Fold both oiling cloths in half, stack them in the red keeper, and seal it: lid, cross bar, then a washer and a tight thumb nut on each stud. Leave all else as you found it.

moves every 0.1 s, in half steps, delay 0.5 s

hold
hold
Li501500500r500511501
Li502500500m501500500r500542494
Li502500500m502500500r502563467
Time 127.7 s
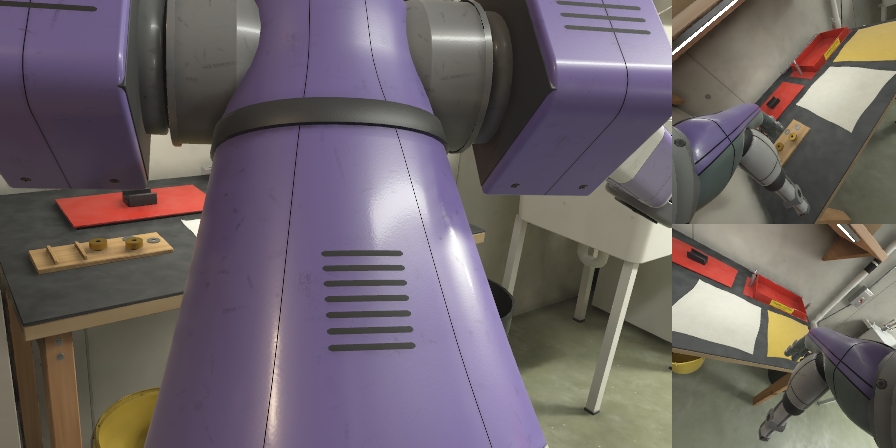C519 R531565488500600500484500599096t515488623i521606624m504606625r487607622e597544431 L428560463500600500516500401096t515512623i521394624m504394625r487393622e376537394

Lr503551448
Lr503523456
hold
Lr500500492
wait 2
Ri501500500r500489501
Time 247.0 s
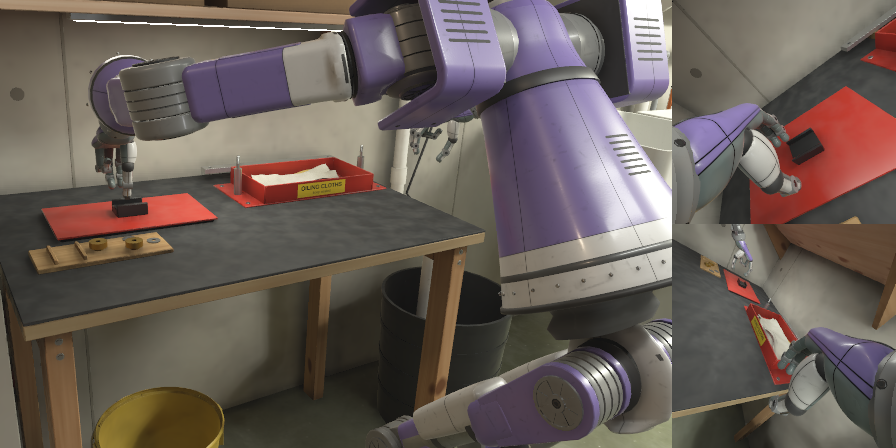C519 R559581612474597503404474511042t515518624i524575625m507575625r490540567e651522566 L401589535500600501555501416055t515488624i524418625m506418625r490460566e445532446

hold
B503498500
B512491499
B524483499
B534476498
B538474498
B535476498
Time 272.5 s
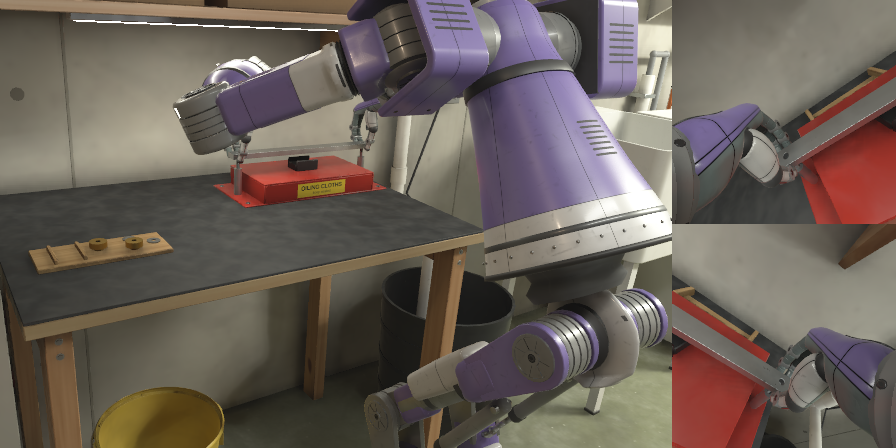C519 R521584639494599509447490584023t515525624i524562626m507563625r490542556e612527607 L448584591494599510554512417023t515473624i524436625m507436625r489457555e452546491

R500510498 L502510500
R500522498 L502522500
R500526500 L500528500
R500524500 L500524500
R500516498 L500514500
hold
L502500500
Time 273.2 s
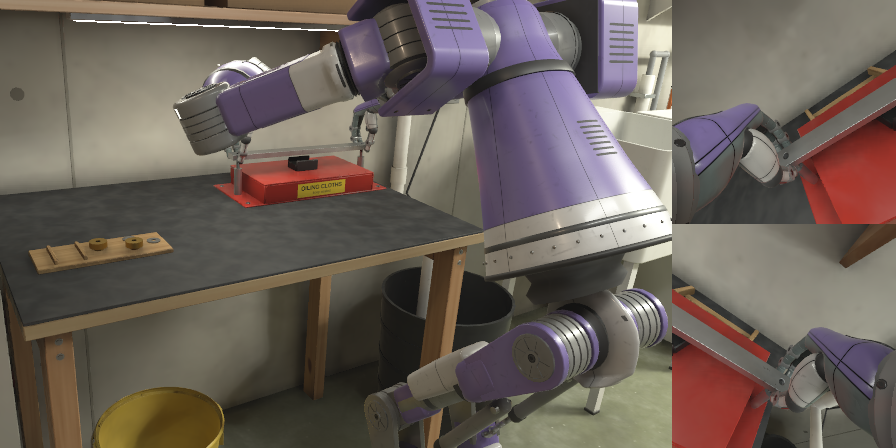C519 R521585639494599509447490584023t515525624i524562626m507563625r490542556e612528607 L448585591494599510554512417023t515473624i524436625m507436625r489457555e452546491

hold
R500502500t502516496i499493498m499493497r500501500 Lt502484496i498508498m499508497
Rt501505499i500497499m500498499 Lt501495499i499503499m500503499
Rt500499500i500501500m500501500r500499500 Lt500501500i500499500m500499500
Rt500499500i500501500m500501500r500499500 Lt500501500i501499500
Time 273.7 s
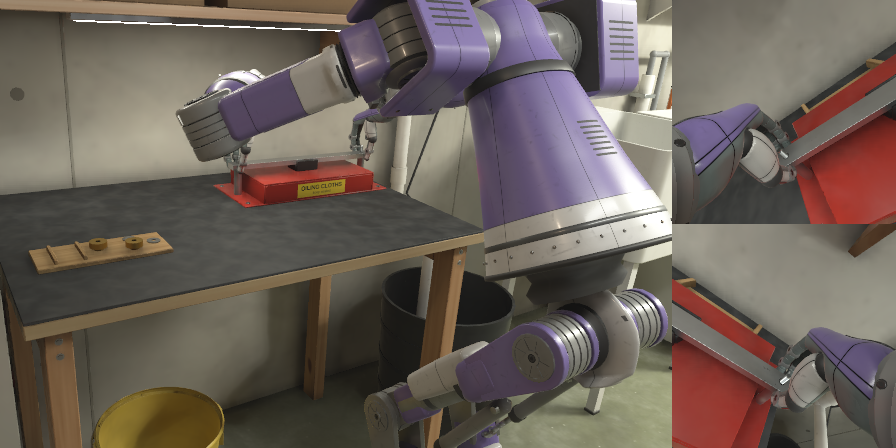C519 R521590639494599509447490584023t515525624i524562626m507563625r490542556e611530606 L448590591494599510554512417023t515473624i524436625m507436625r489457555e453548491

Rt500498500i500502500m500502500 Lt500501500i501498500m500498500
Rt500498500i500502500m500502500 Lt500502500i500498500m500498500
Rt500495500i500507500m500507500r500500502 Lt500505500i500494500m500493500r500501502
Rt500494500i500511500m500510500r500499505 Lt501508500i500492500m500491500r500501505
Rt500497500i500509500r500498506 Lt501505500i500493500r501503506
Rr500499506 Lt500502500m500497500r501502506
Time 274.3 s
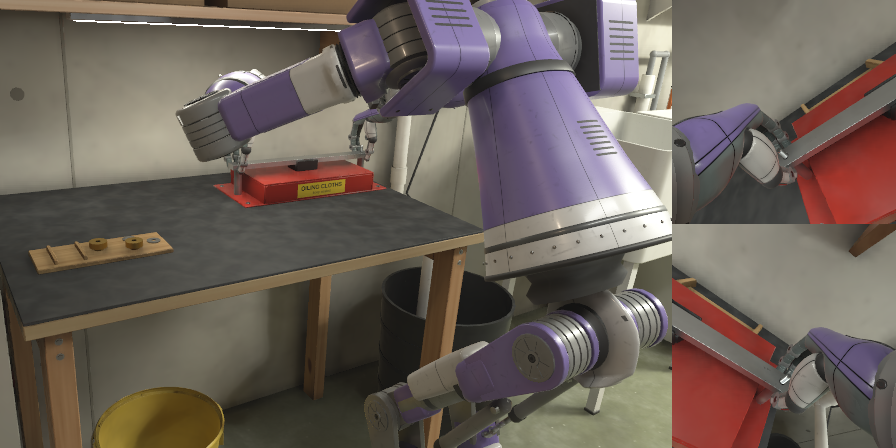C519 R521590639494599509446490584027t515522624i524564626m507565625r490542556e611531606 L448590591494599510554512417027t515476625i524434626m507434626r489457555e453548491

Rr500500505 Lr501501505
Lr500500504
R500496500r500500502 L498498500
R500482500 L498484500
R500466500 L500466500r500500501
R500460500e503474506 L500460500
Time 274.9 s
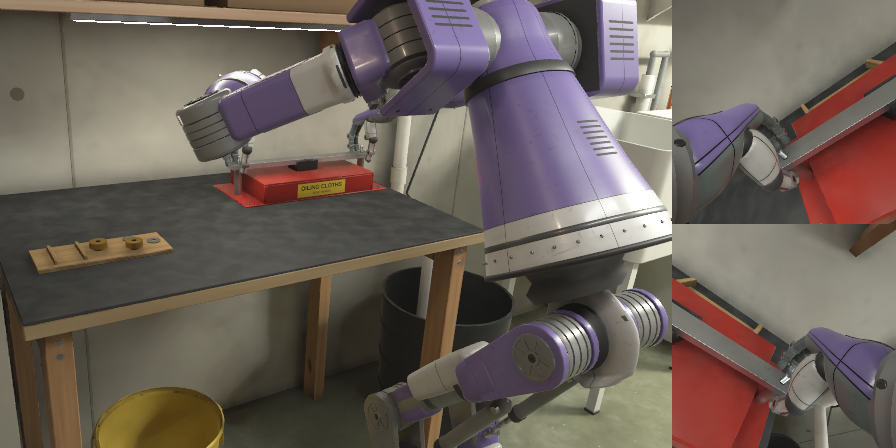C519 R521590639494599509446490584043t515517624i524575626m507575625r490540562e611531606 L448590591494599510554512417042t515482625i524425626m507424626r490460562e453548491

R500462500 L500462500e490480503
R500476502 L500476498
L500492500
hold
R500500500
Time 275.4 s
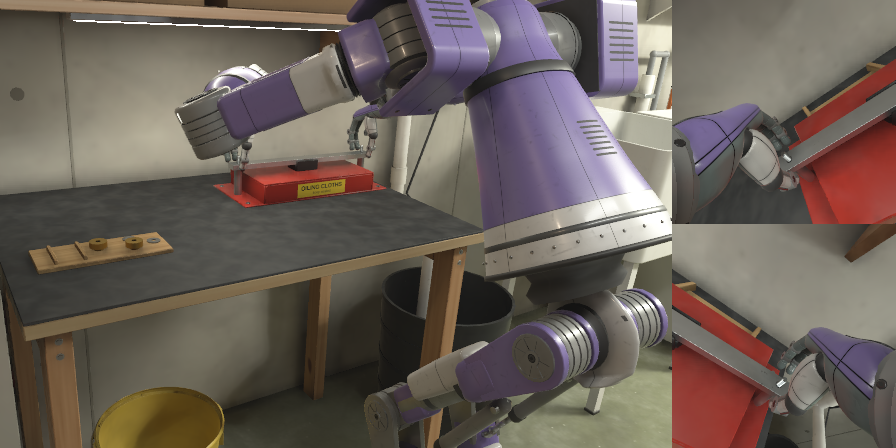C519 R521586639494599509446489584043t515518624i524576626m507575625r490540566e612529607 L448586592494599511554512417042t515482625i524425626m507424626r490460566e452547491

hold
Lt500503501i499496501m499504498
Lt500512501i497486501m498518487
Lt500522500i494477500m499530467
Lt500525498i493477498m500525458
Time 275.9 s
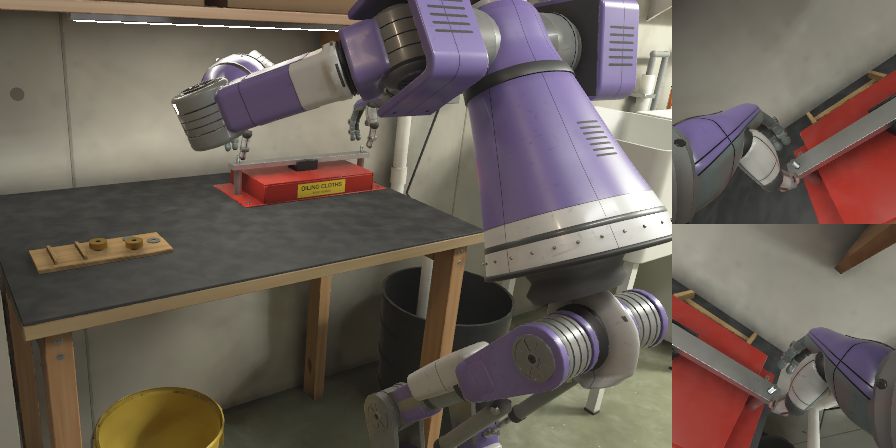C519 R521581639494599509446490584043t515518624i524576626m507575625r490540566e612526607 L448581591494599510554512417042t515482625i524425626m507424626r490460566e451544492

Lt500519497i494484497m501512465
Lm501502485
Lm501501494
Lm500500497
hold
R506500499498498498500 L497500494500498500500t501492502i500503501
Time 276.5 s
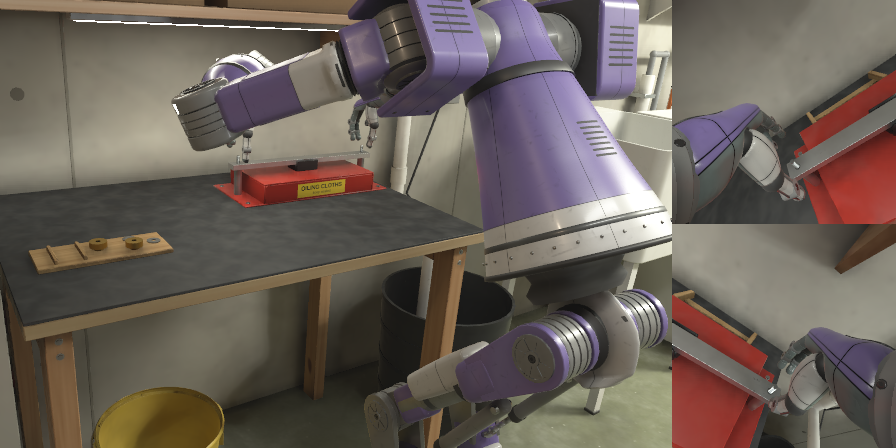C519 R521581639494599509446490584043t515518624i524576626m507575625r490540566e612526607 L448581592494599510554512417060t515503625i519402626m505454594r490460566e451544492

R540498494494486497500 L486500463496494498500t500487502i499508502
R577494488491472493500 L474500428491488495500t500485500i499512501
R593492486491468493500 L473502410491486495500t500488496i500511500
R591494489491468493500 L472506408493486495500t500491491
R570498495494466499500 L472512408496486496500t501489483i500507490
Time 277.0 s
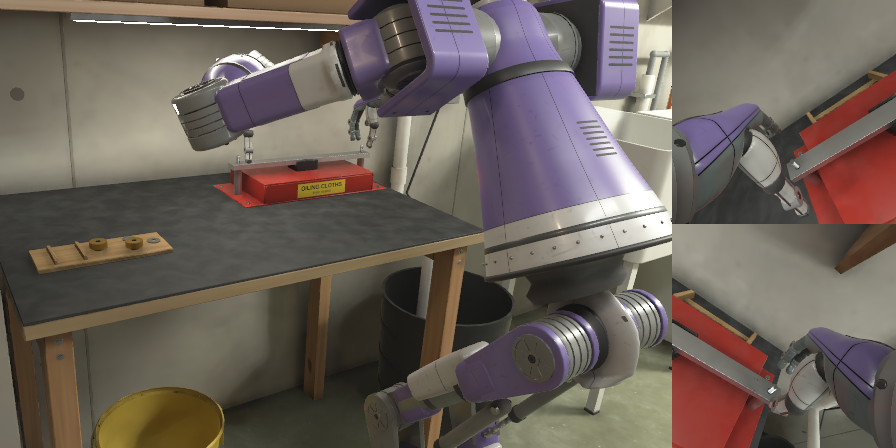C519 R521581639494599509446490584043t515518624i524576626m507575625r490540566e612526607 L448581592494599510554512417072t515512623i515395624m506456575r490460566e451544492

R550500499499466506500 L472516404498484496500t501491486i501511482
R538500498503468510500 L474518404498484496500t501489491i501510484
R534500500505468512500 L474518406498484498500t500496497i502510491
R534502502505468514500 L474518404498484498500t500496499i500504498
R535502504505468514500 L472518404498484498500t500496500i500504500
